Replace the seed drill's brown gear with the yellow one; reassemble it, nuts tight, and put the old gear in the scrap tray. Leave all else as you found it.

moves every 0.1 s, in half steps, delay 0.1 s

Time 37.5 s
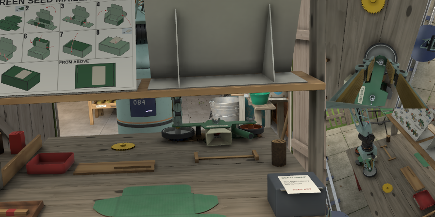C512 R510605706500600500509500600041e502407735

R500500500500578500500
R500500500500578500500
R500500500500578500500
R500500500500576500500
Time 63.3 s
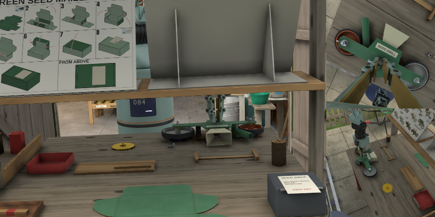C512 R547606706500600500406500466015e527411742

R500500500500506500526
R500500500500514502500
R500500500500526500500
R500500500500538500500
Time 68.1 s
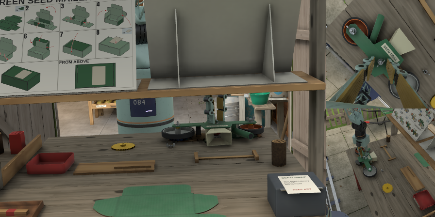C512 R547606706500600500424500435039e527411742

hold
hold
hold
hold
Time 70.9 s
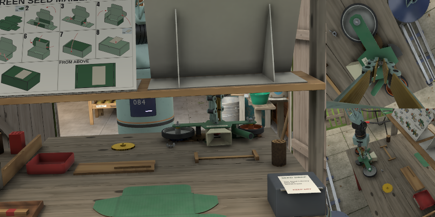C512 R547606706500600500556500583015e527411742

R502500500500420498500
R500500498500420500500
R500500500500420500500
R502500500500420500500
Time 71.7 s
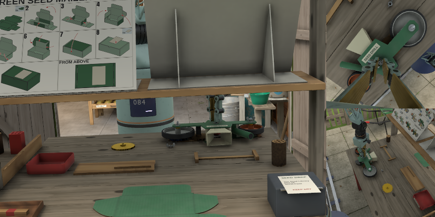C512 R547606706500600500440500580015e527410742

R502500500500420500500
R502500502500420500500
R500500502500420498500
R500500502500420500500
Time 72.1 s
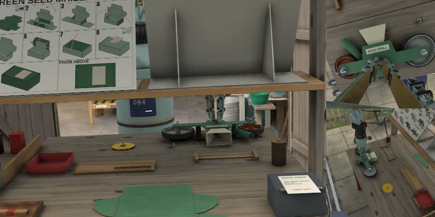C512 R547606706500600500405500530015e527410742

R500500502500418500500
R500500502500420500500
R500500502500444500500
R500500502500478500500
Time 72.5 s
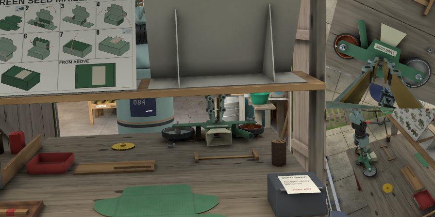C512 R547606706500600500404500472015e527410742

hold
hold
R500500502502506500526
R500500502502512500500
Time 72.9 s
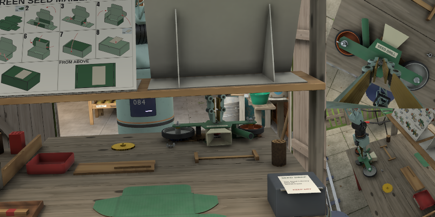C512 R547606706500600500405500468015e527410742

R500500500500524500500
R500500498500538500500
R500500500500556500500
R500500500500572500500
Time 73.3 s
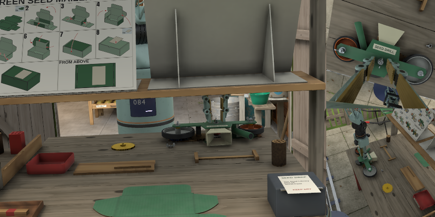C512 R547606706500600500400500498041e527410742

R500498500500578500500
R500500500500578500500
R500500500500578500500
R500500500500576500500
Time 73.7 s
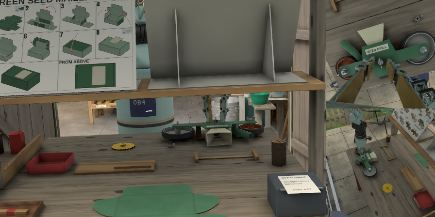C512 R547605706500600500417500556041e527410742

R500500500500576500500
R500500500500578500500
R500500500500578500500
R500500500500578500500
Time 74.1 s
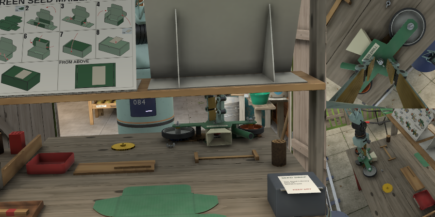C512 R547605706500600500463500593041e527410742

R500500500500578500500
R500500500500576500500
R500500500500576500500
R500500500500578500500
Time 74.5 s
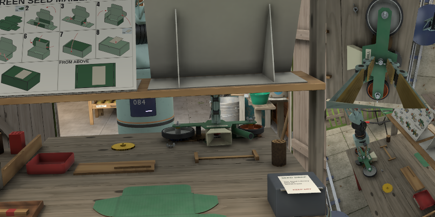C512 R547605706500600500514500599041e527410742

R500500500500578500500
R500500500500578500500
R500500500500578500500
R500500500500578500500
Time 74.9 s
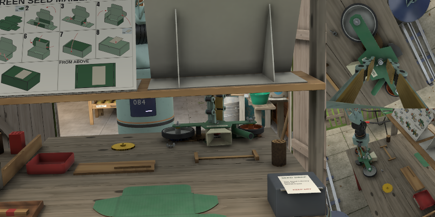C512 R547605706500600500568500573041e527410742

R500500500500576498500
R500500500500576498500
R500500500500578500500
R500500500500578500500
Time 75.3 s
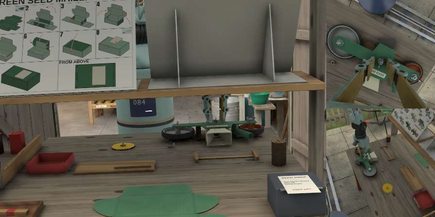C512 R547605706500600500598500522041e527410742

R500500500500578500500
R500500500502578500500
R500500500502578500500
R500500500500578500500
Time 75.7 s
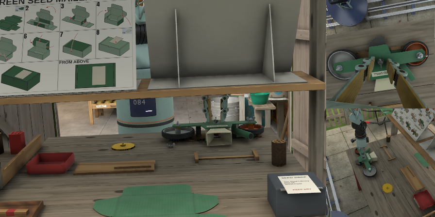C512 R547605706500600500592500462041e527410742

R500500500498578500500
R500500500500576500500
R500500500500576500500
R500500500500578500500
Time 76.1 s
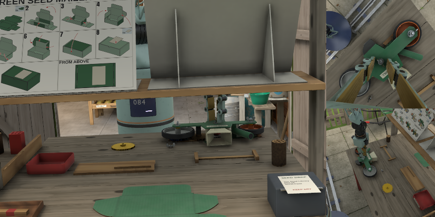C512 R547605706500600500555500416041e527410742

R500500500500578500500
R500500500500578500500
R500500500500576500500
R500500500500578500500
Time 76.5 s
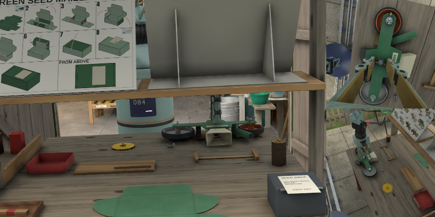C512 R547605706500600500490500401041e527410742

R500500500500578500500
R500500500500576500500
R500500500500576500500
R500500500500568500500
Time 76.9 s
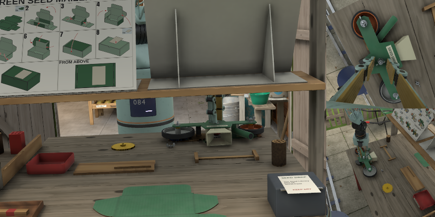C512 R547605706500600500441500419041e527410742

R500500500498538500500
hold
R500500500500500500500
hold
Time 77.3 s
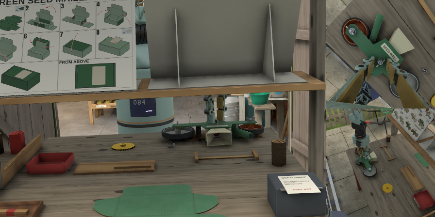C512 R547605706500600500423500436041e527410742

hold
R500500500500500500460
hold
hold
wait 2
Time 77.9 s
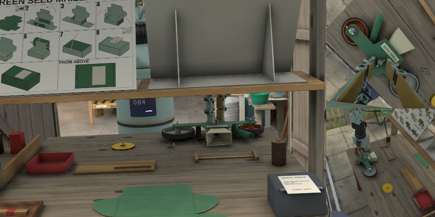C512 R547605706500600500423500436032e527410742

hold
R500500500
hold
R500500500500488500500
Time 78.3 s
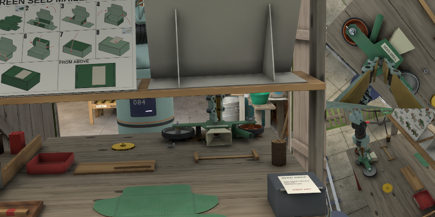C512 R547605706500600500423500436015e527410742

R500500500500458500500
R500500500500430500500
R500500500500420500500
R500500500500420500500
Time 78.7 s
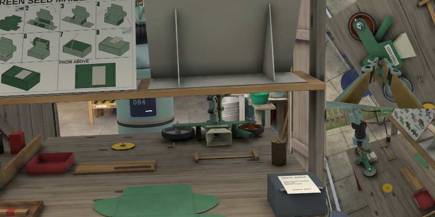C512 R547605706500600500445500416015e527410742

R500500500500420500500
R500500500500420500500
R500500500500420500500
R500500500500420500500
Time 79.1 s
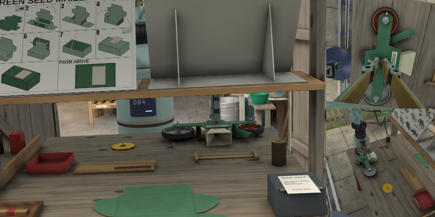C512 R547605706500600500505500400015e527410742

R500500500500420500500
R500500500500420500500
R500500500500420502500
R500500500500418502500
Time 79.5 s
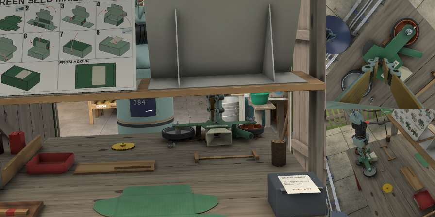C512 R547605706501600500562500421015e527410742

R500500500500418500500
R500500500500420498500
R500500500500420502500
R500500500500420500500
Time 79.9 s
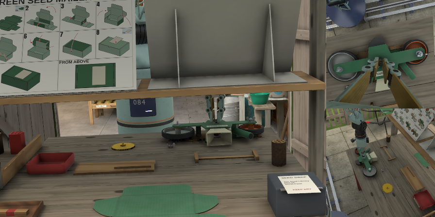C512 R547605706500600500596500472015e527410742

R500500500500420500500
R500500500500420500500
R500500500500420502500
R500500500500420500500
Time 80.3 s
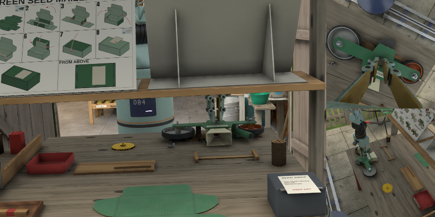C512 R547605706500600500594500534015e527410742

R500500500500420500500
R500500500500420500500
R500500500500420500500
R500500500498418500500
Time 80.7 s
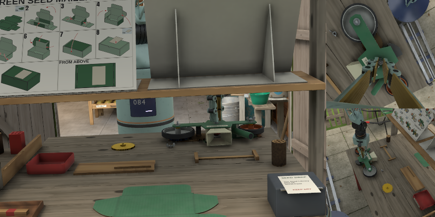C512 R547605706501600500550499587015e527410742

R500500500500420500500
R500500500500420500500
R500500500498420502500
R500500500500420500500
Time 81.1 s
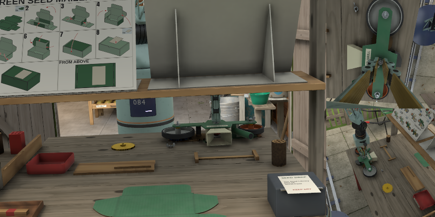C512 R548605706500600500490500599015e528410742

R500500500502420498500
R500500500500418500500
R498500500498420502500
R500500500498420500500
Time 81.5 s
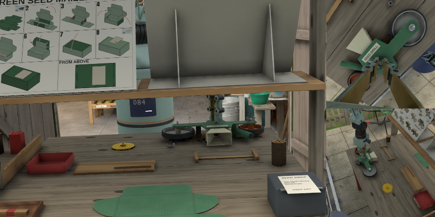C512 R547605706500600500439500579015e527410742

R500500500500420498500
R500500500500420500500
R500500500500420502500
R500500500500420500500
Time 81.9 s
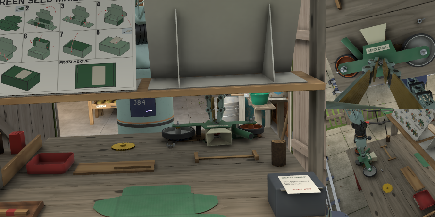C512 R547605706500600500404500529015e527410742

R500500500500420500500
R500500500500430502500
R500500500500460500500
hold
